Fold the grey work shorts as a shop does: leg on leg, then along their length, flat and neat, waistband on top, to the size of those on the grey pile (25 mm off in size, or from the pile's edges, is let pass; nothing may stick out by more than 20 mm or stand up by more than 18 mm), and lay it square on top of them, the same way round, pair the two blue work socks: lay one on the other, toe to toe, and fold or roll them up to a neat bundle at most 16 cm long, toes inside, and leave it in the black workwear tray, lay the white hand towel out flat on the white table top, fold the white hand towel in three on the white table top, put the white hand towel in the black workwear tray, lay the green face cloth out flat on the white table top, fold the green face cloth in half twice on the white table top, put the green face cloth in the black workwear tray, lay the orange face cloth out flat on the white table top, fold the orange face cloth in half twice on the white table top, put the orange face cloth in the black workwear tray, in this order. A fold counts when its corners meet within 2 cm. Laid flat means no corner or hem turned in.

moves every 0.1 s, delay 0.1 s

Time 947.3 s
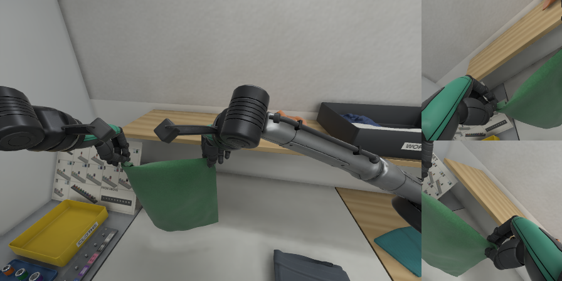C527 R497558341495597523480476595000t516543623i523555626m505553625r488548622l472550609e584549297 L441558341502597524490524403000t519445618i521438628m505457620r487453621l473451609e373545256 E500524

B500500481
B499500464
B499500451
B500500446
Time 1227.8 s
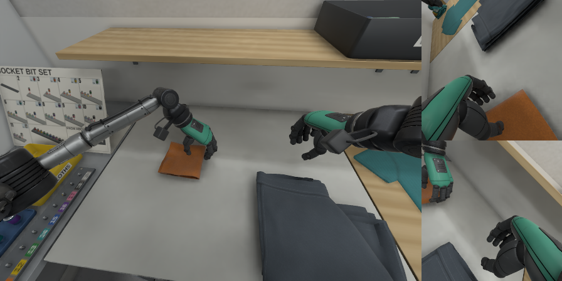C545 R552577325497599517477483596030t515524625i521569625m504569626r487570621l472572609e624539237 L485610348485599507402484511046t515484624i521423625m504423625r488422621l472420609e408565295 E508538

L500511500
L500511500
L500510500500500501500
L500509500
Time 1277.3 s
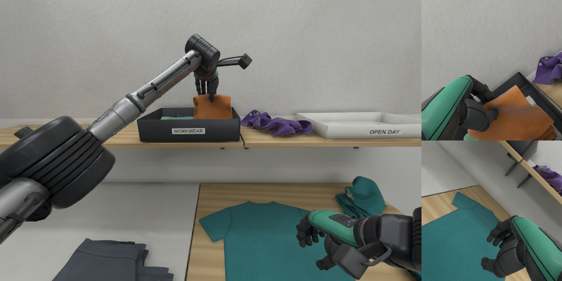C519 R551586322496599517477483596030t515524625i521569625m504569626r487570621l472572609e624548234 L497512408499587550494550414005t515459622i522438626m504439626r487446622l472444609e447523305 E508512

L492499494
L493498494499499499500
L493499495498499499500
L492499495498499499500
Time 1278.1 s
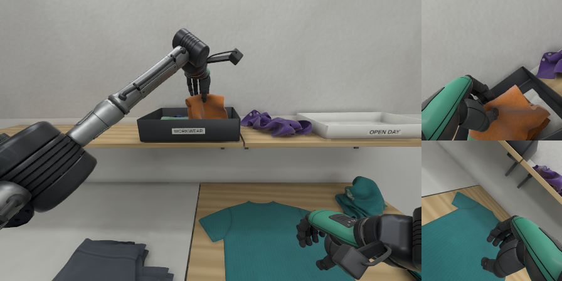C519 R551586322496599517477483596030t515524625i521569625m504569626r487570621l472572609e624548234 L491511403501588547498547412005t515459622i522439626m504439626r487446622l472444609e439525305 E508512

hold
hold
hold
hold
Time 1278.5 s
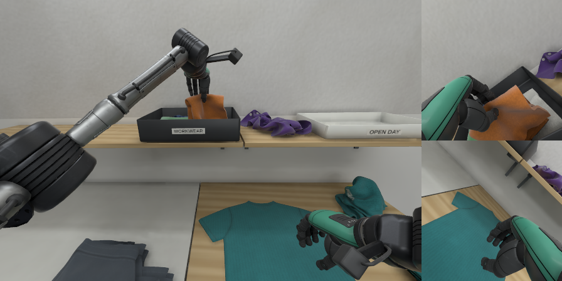C519 R551586322496599517477483596030t515524625i521569625m504569626r487570621l472572609e624548234 L491511403501588547497547412005t515459622i522439626m504439626r487446622l472444609e439525305 E508512

hold
hold
hold
hold
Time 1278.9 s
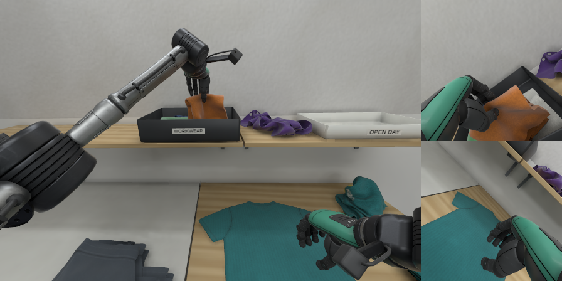C519 R551586322496599517477483596030t515524625i521569625m504569626r487570621l472572609e624548234 L491511403501588547497547412005t515459622i522439626m504439626r487446622l472444609e439525305 E508512

hold
L500502505
L501505512501499500500
L502506515
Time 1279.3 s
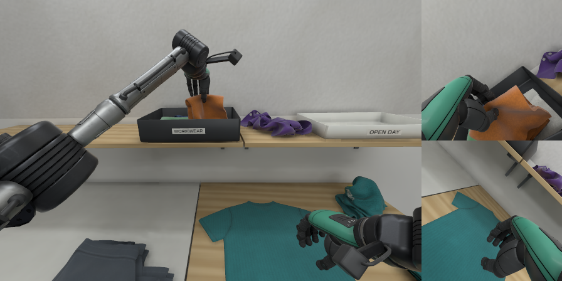C519 R551586322496599517477483596030t515524625i521569625m504569626r487570621l472572609e624548234 L491512405501588547498547412005t515459622i522439626m504439626r487446622l472444609e440525306 E508512

L503507514502500500500
L503507513503501499500
L503509514503501499500
L504509514504501500500
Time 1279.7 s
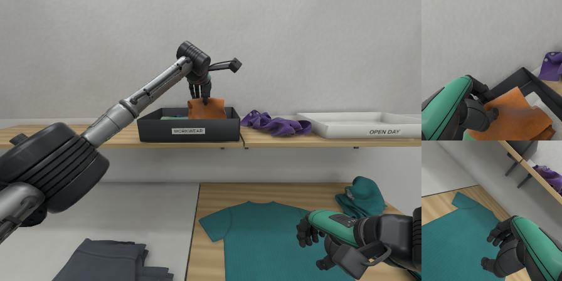C519 R551586322496599517477483596030t515524625i521569625m504569626r487570621l472572609e624548234 L492515411502587549498550413005t515459622i522439626m504439626r487446622l472444609e444525306 E508512

L504510514504501500500
L504510513504501500500
L504510512504501500500
L503510512504501499500
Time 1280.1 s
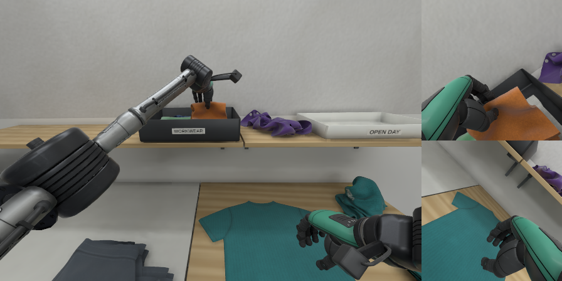C519 R551586322496599517477483596030t515524625i521569625m504569626r487570621l472572609e624548234 L494520417502584554496554416005t515459622i522438626m504439626r487446622l472444609e448527306 E508512

L503510511504501499500
L502506506
hold
hold
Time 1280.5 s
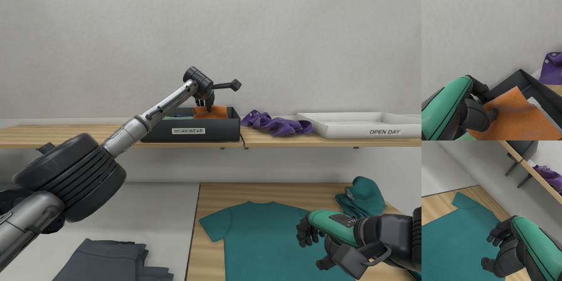C519 R551586322496599517477483596030t515524625i521569625m504569626r487570621l472572609e624548234 L495523421504582557496557418005t515459622i522438626m504439626r487446622l472444609e450529306 E508512

hold
L501507505502500500500
L502513510504501500500
L502513509504501500500
L501508505
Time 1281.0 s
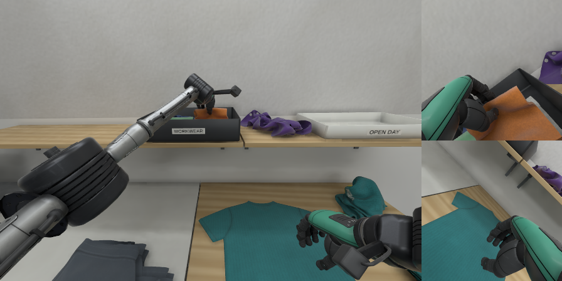C519 R551586322496599517477483596030t515524625i521569625m504569626r487570621l472572609e624548234 L496527424504580560495560420005t515458622i522438626m504439626r487446622l472444609e450531306 E508512

L500506502502501500500
L500506501e496502502
L500504501e498499501
hold
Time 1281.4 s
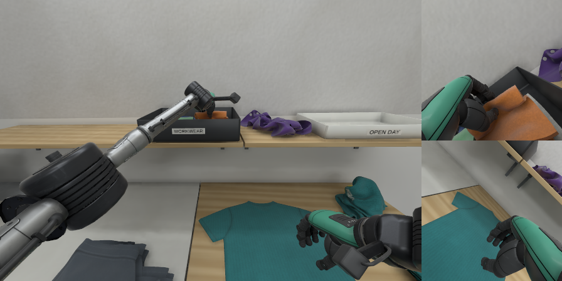C519 R551586322496599517477483596030t515524625i521569625m504569626r487570621l472572609e624548234 L496530425504579561494562421005t515458622i522438626m504439626r487446622l472444609e450533307 E508512

hold
hold
hold
B504500500
B509500500
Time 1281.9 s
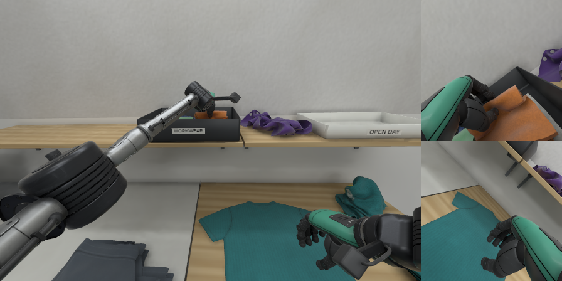C519 R551585322496599517477483596030t515524625i521569625m504569626r487570621l472572609e624548234 L496529425504579561494562421005t515458622i522438626m504439626r487446622l472444609e449532307 E508512

B511500500
hold
hold
hold
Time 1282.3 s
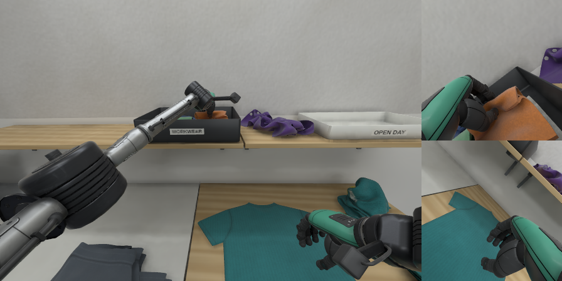C519 R551586321496599516477484596030t515524625i521569625m504569626r487570621l472572609e623547233 L496531425504579561494561421005t515458622i522438626m504439626r487446622l472444609e449532305 E508512

hold
hold
hold
hold
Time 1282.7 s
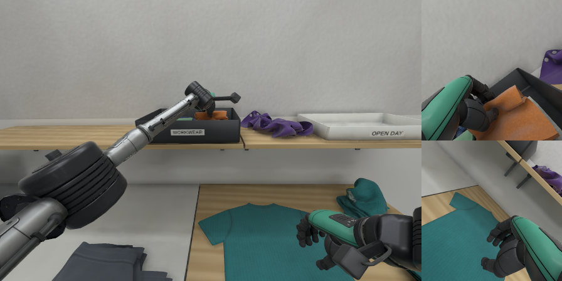C519 R551585322496599517477483596030t515524625i521569625m504569626r487570621l472572609e624548234 L496529425505579562494562422005t515458622i522438626m504439626r487446622l472444609e450532307 E508512

hold
hold
hold
hold
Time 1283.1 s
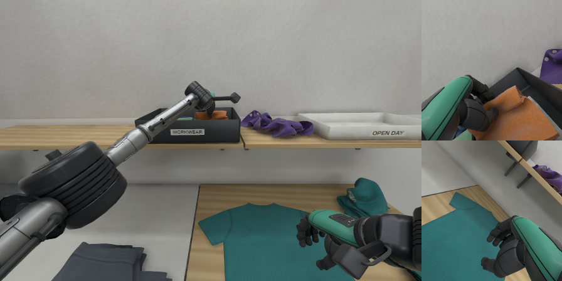C519 R551585322496599517477483596030t515524625i521569625m504569626r487570621l472572609e624548234 L496529425505579561494562421005t515458622i522438626m504439626r487446622l472444609e450532307 E508512

hold
L500500501t502487495i499514495m500508497r500499499l500499500
L500499501501500500500t501501500i499504498m500501498r500493499l500493500
L500498501502501500500t500508502i499501499m500500499l501494500
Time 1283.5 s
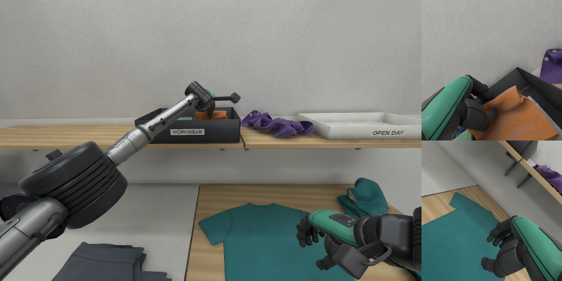C519 R551586322496599517477483596030t515524625i521569625m504569626r487570621l472572609e624548234 L496530425505579562494562421005t515459622i522438626m504439626r487445622l472444609e450532307 E508512

L499498502502501500500t500515503i499495499m500494499r501491500l500489500
L499499503502502500500t500510502i500499499m500498499r501496500l500495500
L500498503503502499500t500513501i500493500m500493500r500493500l500492500
L500497503503502499500t500506500r500494500l500494500
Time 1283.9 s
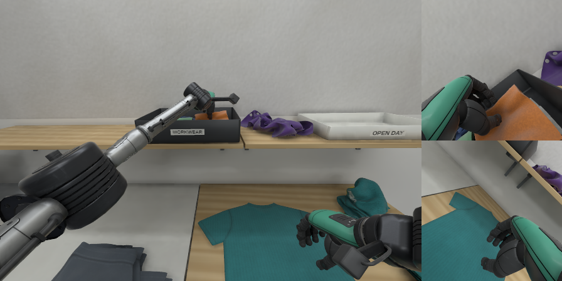C519 R551586322496599517477483596030t515524625i521569625m504569626r487570621l472572609e624548234 L496529426506577564492564424021t515472625i521436625m504435625r488436622l472434610e449532307 E508512

L500495503501502500500t500503500
L499493502500502500500i500499500m500499500
L500488498499502500500
L500482494498501500500
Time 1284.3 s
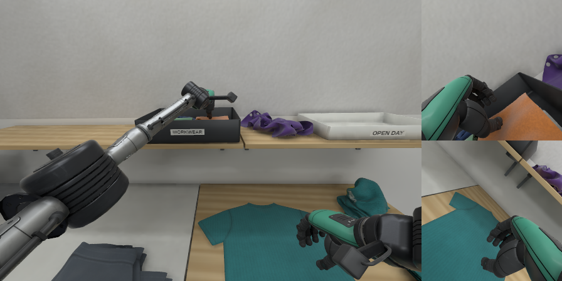C519 R551586322496599517477483596030t515524625i521569625m504569626r487570621l472572609e624548234 L496527427508576565491565425030t515476625i521431626m504431625r488430622l472428610e450532306 E508512

L500479489496500501500
L499481486493499501500
L499481485492498501500
L500482485492498501500
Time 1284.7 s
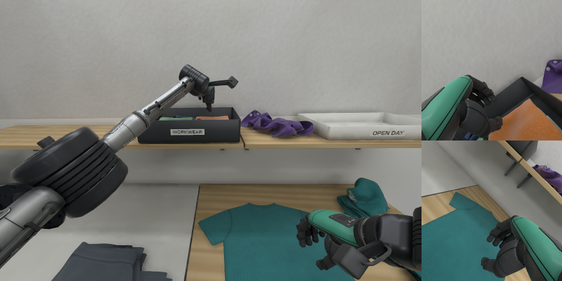C519 R551586322496599517477483596030t515524625i521569625m504569626r487570621l472572609e624548234 L496519423507581559490559420030t515476625i521431626m504431625r488430622l472428610e451527305 E508512

L501485483491499501500
L500489482490499501500
L500491482490499501500
L500491483490499502500
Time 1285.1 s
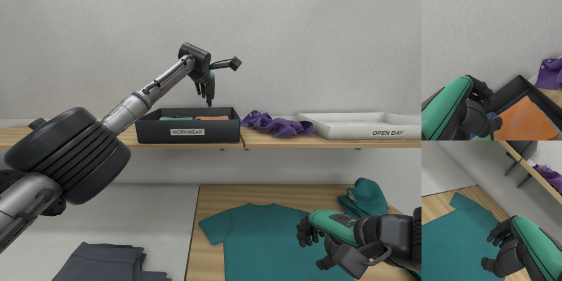C519 R551586322496599517477483596030t515524625i521569625m504569626r487570621l472572609e624548234 L496513415505588547491548412030t515476625i521431626m504431625r488430622l472428610e455520303 E508512

L500494489
hold
L499501500499499500500
hold
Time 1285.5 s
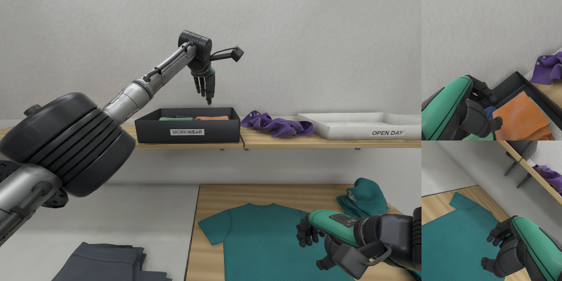C519 R551586322496599517477483596030t515524625i521569625m504569626r487570621l472572609e623548234 L496511411504591541491541409030t515476625i521431626m504431625r488430622l472428610e458515301 E508512

hold
L506504499501500500500t500496500i500503500m500503500r500503500l500503500
L512510500503500500500t500493499m500501500r500506500l500506500
L514514501503500500500t501482495i500509498m500505499r500506500l500506500
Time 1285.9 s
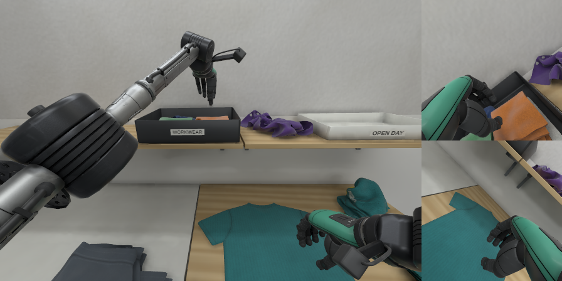C519 R551585322496599517477483596030t515524625i521569625m504569626r487570621l472572609e624548234 L498513411504591541491542409027t515474625i521432626m504432625r488432622l472430610e459516301 E508512

L514514501502501499500t500496500i500504500m500504500r500503500
L513514501502500499500t500499501i500504500m500505500r500503500l500503500
L513514501t499504502i500502501m500504500r500503500l500503500
L513514501501499500500t500498500i500502500m500501500
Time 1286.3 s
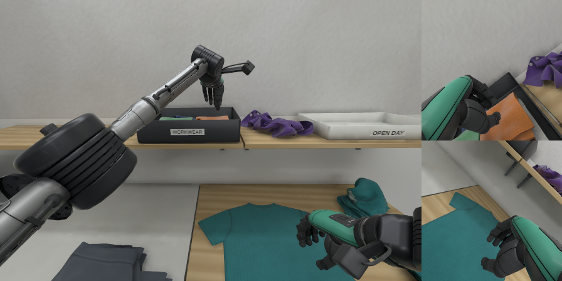C519 R551586322496599517477483596030t515524625i521569625m504569626r487570621l472572609e624548234 L504519411504589544492545411015t515467624i521438625m504437625r488437622l472435610e456522303 E508512

L512514502501499500500t501488496i500507498m500503499
L507509501t500499500i500501500m500501500
L502502500t500495498i500504499m500502499
Lt499507502i500497501m500500501
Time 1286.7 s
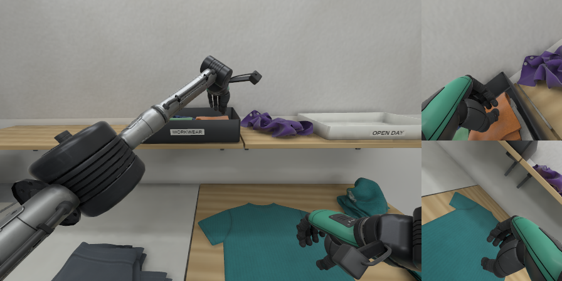C519 R551586322496599517477483596030t515524625i521569625m504569626r487570621l472572609e623548234 L508524412504589545493546411006t516461623i521442625m504439625r488439622l472437610e459524303 E508512

hold
hold
L500502501t500502501
L500504502
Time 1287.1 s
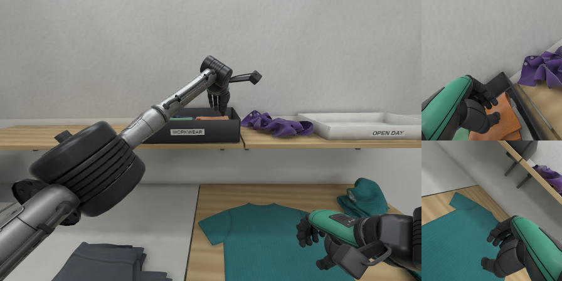C519 R551586322496599517477483596030t515524625i521569625m504569626r487570621l472572609e624548234 L508524412504589545493546411012t515467624i521440625m504439626r488439622l472437610e459524304 E508512

L501505502
L501505502
L500505502
L500505502
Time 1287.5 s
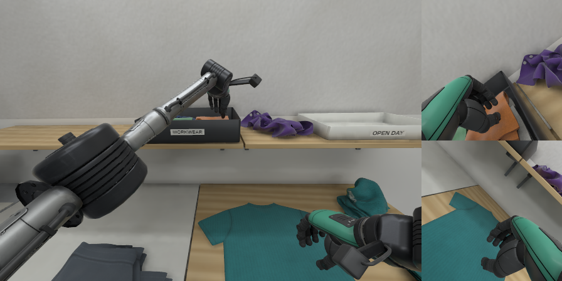C519 R551586322496599517477483596030t515524625i521569625m504569626r487570621l472572609e624548234 L508526413504589545493546411012t515467624i521440625m504439626r488439622l472437610e460525303 E508512

L500505502
L501505502500501500500
L501504502
L501504502
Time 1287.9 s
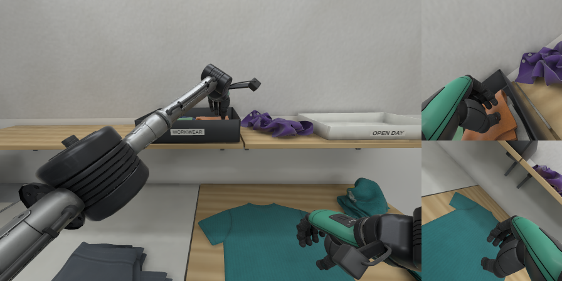C519 R551586322496599517477483596030t515524625i521569625m504569626r487570621l472572609e624548234 L508528414504589545492545411012t515467624i521440625m504439626r488439622l472437610e460526304 E508512

L501505502
L500505501
L500505500
L499506500
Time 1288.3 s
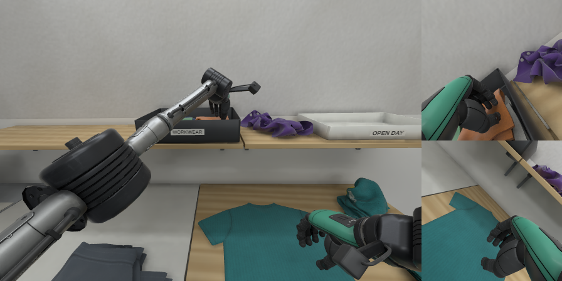C519 R551586322496599517477483596030t515524625i521569625m504569626r487570621l472572609e624548234 L508531415504589545492546411012t515467624i521440625m504439626r488439622l472437610e461527304 E508512

L500506500
L500505500
L500505500
hold
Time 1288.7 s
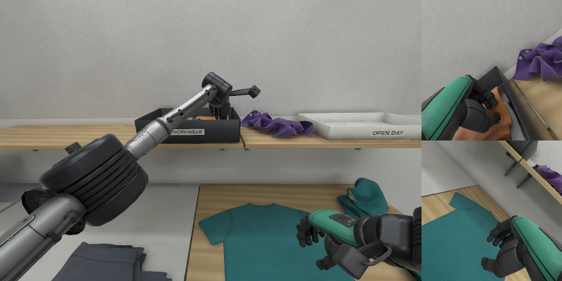C519 R551586322496599517477483596030t515524625i521569625m504569626r487570621l472572609e624548234 L509533415504589545492546411012t515466624i521440625m504439626r488439622l472437610e459529304 E508512

hold
hold
L499501499
L498501497499501501500
L496501496t500502500
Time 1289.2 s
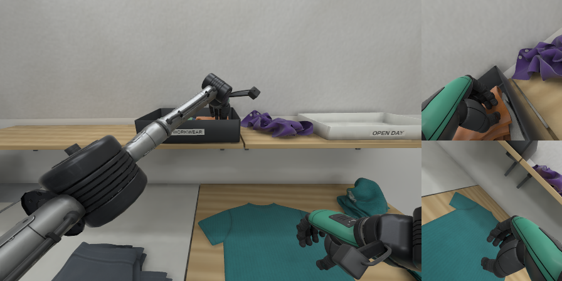C519 R551586322496599517477483596030t515524625i521569625m504569626r487570621l472572609e624548234 L508534415504589545492546411011t515466624i521440625m504439626r488439622l472437610e458530305 E508512

L496500495499501500500e488501503
L496501495498501500500e488499501
L496500495e491499502
L496500496498500500500t500503501e493501500
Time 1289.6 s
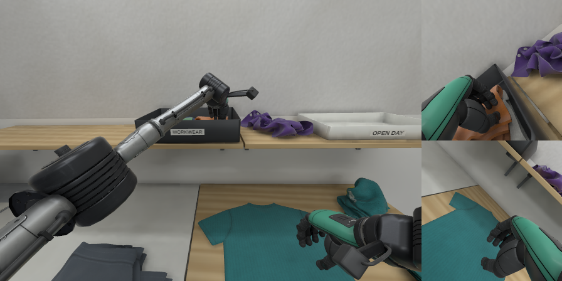C519 R551586322496599517477483596030t515524625i521569625m504569626r487570621l472572609e624548234 L507534413504590544490544411011t515466624i521440625m504439626r488439622l472437610e454530306 E508512

L496501496498500500500
L497501495498501500500
L497501496
L497500497499500500500
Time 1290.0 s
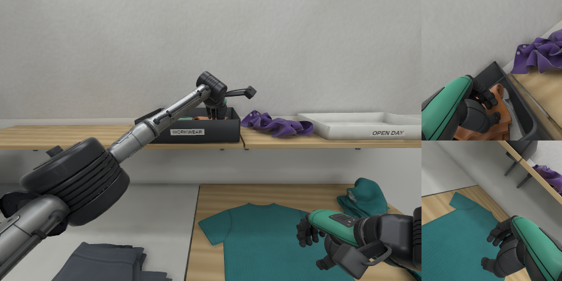C519 R551586322496599517477483596030t515524625i521569625m504569626r487570621l472572609e624548234 L506535411504591541490542410012t515466624i521440625m504439626r488439622l472437610e451531306 E508512

Lt499503501
hold
hold
L501499501
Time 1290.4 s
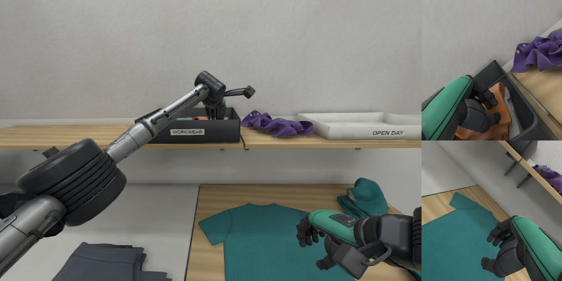C519 R551586322496599517477483596030t515524625i521569625m504569626r487570621l472572609e624548234 L505535410504591541490541409012t515467625i521440625m504439626r488439622l472437610e449531306 E508512

L502500503501500500500
L503500504t499502500
L503500504501499500500
L504500504502499500500
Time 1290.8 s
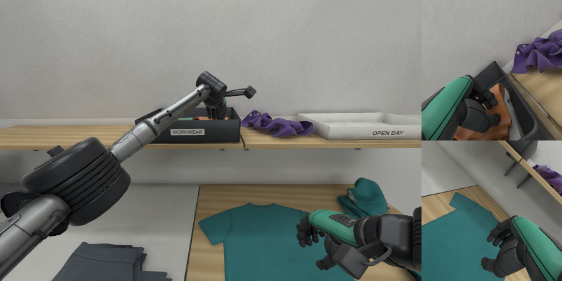C519 R551586322496599517477483596030t515524625i521569625m504569626r487570621l472572609e624548234 L506534412504591541490541410014t515468625i521440625m504439626r488439622l472437610e451530306 E508512

L504500505
L504500505501500500500t500500499
L504500504502500500500
L503500505t500499500
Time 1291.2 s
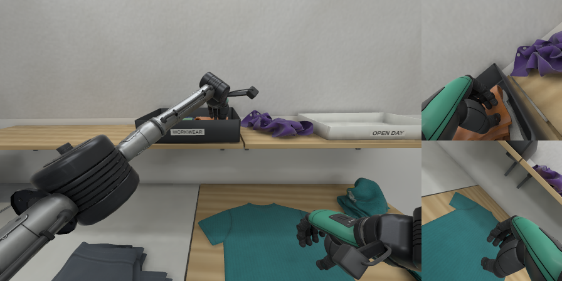C519 R551586322496599517477483596030t515524625i521569625m504569626r487570621l472572609e624548234 L508534413504590543490543410014t514468624i521440625m504439626r488439622l472437610e455529305 E508512

L503500505t501501500
L504499504501500499500t501496499i500502499m500502499r500506500l500506500
L503499503t502492498i500505499m500503499
L501499501501499500500t502491498m500503499
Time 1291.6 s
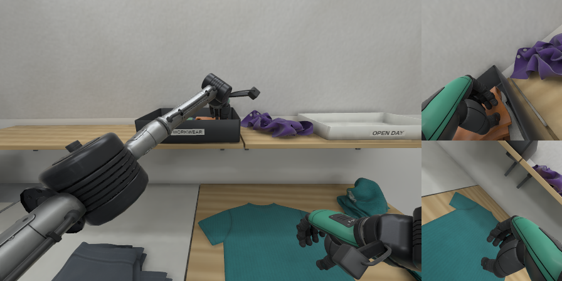C519 R551586322496599517477483596030t515524625i521569625m504569626r487570621l472572609e624548234 L509534415504590544491545411011t514467624i521441625m504440625r488442622l472440610e459528304 E508512

L500500500t501493498
Lt500505502i500496501m500498501r500495500l500494500
Lr500494500
Lt499507502
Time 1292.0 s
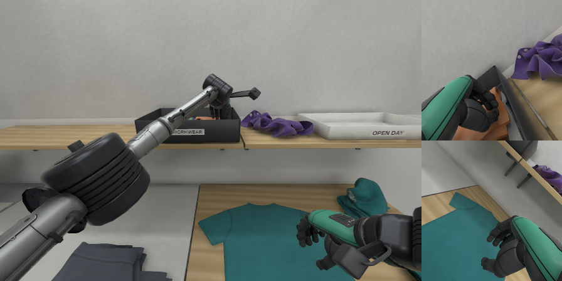C519 R551586322496599517477483596030t515524625i521569625m504569626r487570621l472572609e624548234 L509534416504589545492545411005t516462623i521443625m504441625r488443622l472440610e460528304 E508512

Lt499504501m500499500
Lt499503501
L500498500t499503501
L499490499
L498481498
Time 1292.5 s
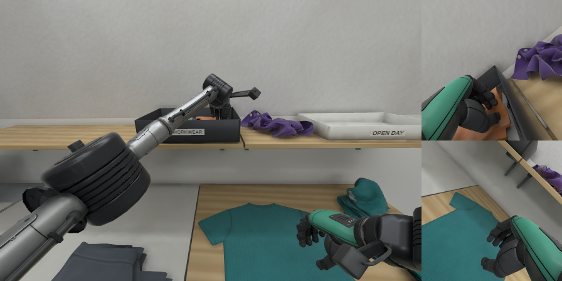C519 R551586322496599517477483596030t515524625i521569625m504569626r487570621l472572609e624548234 L509534416504589545492545411011t515466625i521440625m504440625r488439622l472437610e460528304 E508512

L494476496t500501500e499484496
L490474494t500499500
L487475494499500500500
L489476494
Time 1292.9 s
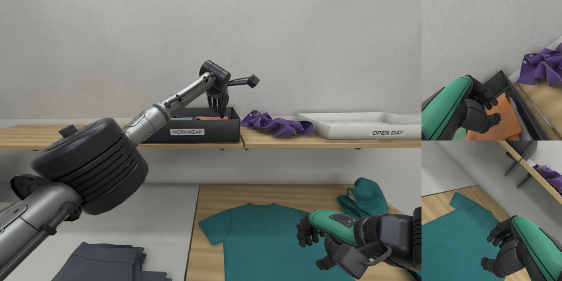C519 R551586322496599517477483596030t515524625i521569625m504569626r487570621l472572609e623548234 L506525414504589545492545411013t515468625i521440625m504440625r488439622l472437610e460522303 E508512

L493485495
L497493498
L499499500499500500500
hold
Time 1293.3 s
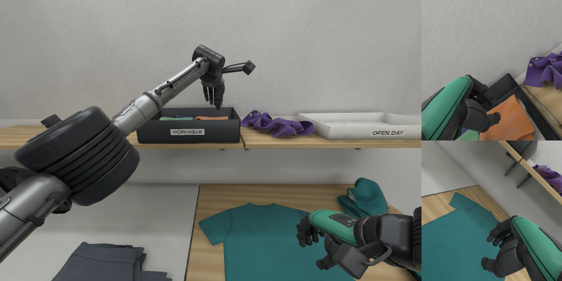C519 R551585322496599517477483596030t515524625i521569625m504569626r487570621l472572609e624548234 L503518412504590544491544411012t515467625i521440625m504440625r488439622l472437610e458519302 E508512

hold
L490500496498500500500t500501500i500498500m500498500r500499500l501499500
L480500493495500500500t500502500r500498500
L474500492493500500500t500504500i500496500m500496500r500496500l500497500
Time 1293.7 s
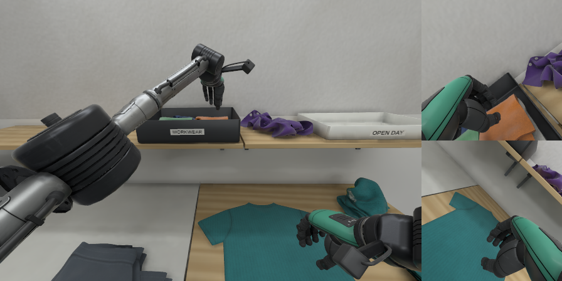C519 R551586322496599517477483596030t515524625i521569625m504569626r487570621l472572609e623548234 L502518411504590543491543410012t515467625i521440625m504439625r488439622l472437610e457519302 E508512

L475500492493500501500t500502500i500498500m500499500r500498500l500498500
L477500490493499501500t500503500i500497500m500497500r500497500l500497500
L479502489493499501500r500499500
L479503489494499501500t501503500i500497500m500497500r500498500l500497500
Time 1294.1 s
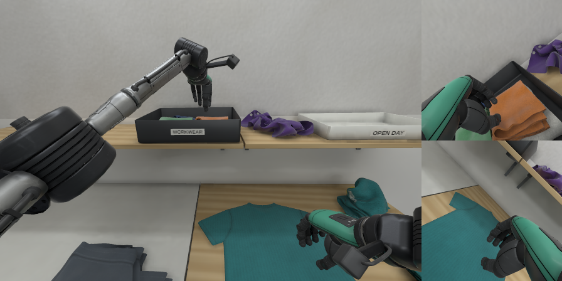C519 R551585322496599517477483596030t515524625i521569625m504569626r487570621l472572609e624548234 L492518407503594533491534406018t514470625i521436625m504437625r488436622l473434610e448520304 E508512

L479503490495499500500
L486501494496499500500i500499500
L495500498498500500500r500499500
hold
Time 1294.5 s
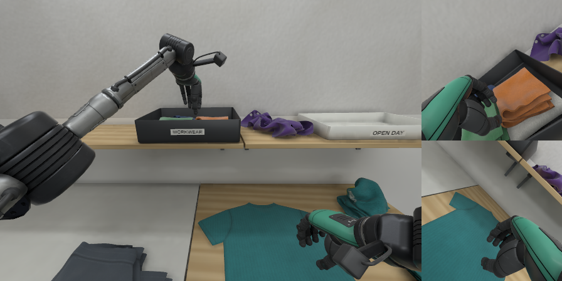C519 R551585322496599517477483596030t515524625i521569625m504569626r487570621l472572609e624548234 L484520403502596527493527404024t515473625i521434625m504434625r488434622l473431610e441521304 E508512

L501500500
hold
hold
L499500500
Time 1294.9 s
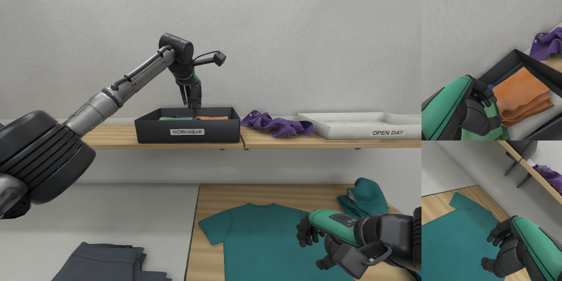C519 R551585322496599517477483596030t515524625i521569625m504569626r487570621l472572609e624548234 L484520403502596526492526404024t515473625i521434625m504434625r488433622l473431610e440521304 E508512

hold
hold
L500502502t500503500i500498500m500498500r500498500l500498500
L501505504501500500500t500502500
L501506505t500505500i500495500m500495500r500495500l500495500
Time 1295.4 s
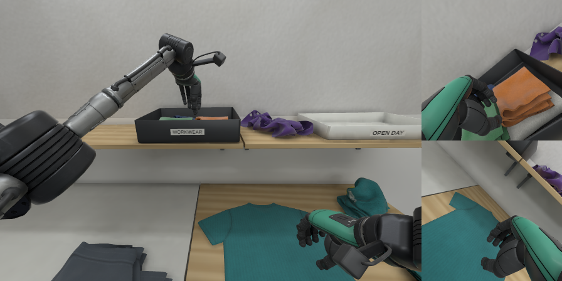C519 R551585322496599517477483596030t515524625i521569625m504569626r487570621l472572609e624548234 L484520404502596526492526404025t515473625i521433625m504433625r488433622l473431610e441521305 E508512

L501506506501500500500t500501500i500498500m500498500r500498500l500498500
L501505505t500505500i500495500m500495500r500495500l500495500
L501505505501500500500t500501500i500499500m500499500r500499500l500499500
L501505505502500500500t500506500i500494500m500494500r500494500l500494500
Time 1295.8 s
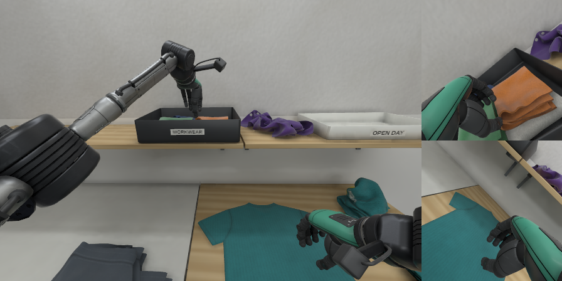C519 R551585322496599517477483596030t515524625i521569625m504569626r487570621l472572609e624548234 L484523406502596527492527404032t515477625i521429625m504429625r488429622l473427610e442522305 E508512

L502505504i500496500m500496500r500496500
L501503503
L500501501
hold
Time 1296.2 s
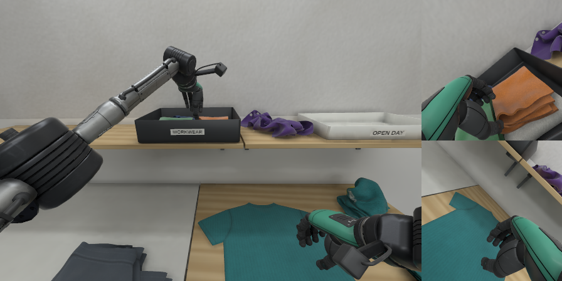C519 R551585322496599517477483596030t515524625i521569625m504569626r487570621l472572609e624548234 L485525408502596529492529405043t515482625i521424625m504424625r488423622l473421610e443523305 E508512

hold
L500500500
L500502501
L500504501
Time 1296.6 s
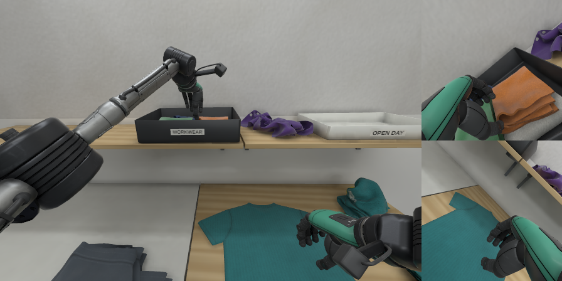C519 R551585322496599517477483596030t515524625i521569625m504569626r487570621l472572609e624548234 L484525408502596529492529405044t515482625i521424625m504424625r487423622l473421610e442523305 E508512

L500505502
L500505502
L500504502e498498499
L500504502e498498499
